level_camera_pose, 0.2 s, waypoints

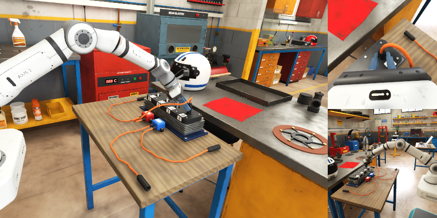R 147 402 938, 65 76 -5, -8 0 -100, 21. Base. Camera 530, 3 41 91, 100 -8 0
R537600484565576495492500400021 B500500500

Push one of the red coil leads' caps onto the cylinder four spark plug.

R537606484564577495492500400000
